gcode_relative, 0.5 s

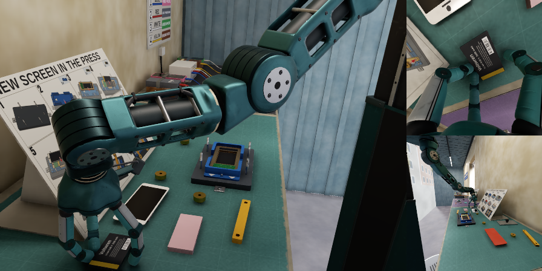R 589 38 17, 0 0 -100, 1 100 0, 41, tips 0 -10 152, 57 33 152, -9 5 152. Base. Camera 599 518 408, -34 -87 -37, -94 34 5

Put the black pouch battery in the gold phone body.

G91 G1 X0.0 Y0.0 Z0.0 A0.0 B0.0 C0.0 S20.4
M100 (index) -21.9 -11.9 -0.3
M100 (middle) 1.0 -0.9 1.4
